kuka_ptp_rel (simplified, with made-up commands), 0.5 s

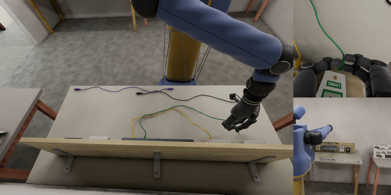R joints 98 4 -109 84 -66 -1 57, 829 184 933, 19 9 -98, -41 91 1, 3, tips 0 -13 159, 15 13 159, -15 12 161. Torso joints 738. Camera 1126 -165 1570, -55 -13 -83, -14 99 -6

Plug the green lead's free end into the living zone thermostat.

PTP_REL {A1 -1.48, A2 -5.57, A3 -0.86, A4 -13.16, A5 -4.27, A6 6.56, A7 -1.61}
GRIP(0.0)
SET_thumb({thumb_x 0.0, thumb_y -0.3, thumb_z 0.2})
SET_index({index_x 0.0, index_y 0.2, index_z 0.4})
SET_middle({middle_x 0.0, middle_y 0.1, middle_z 0.3})
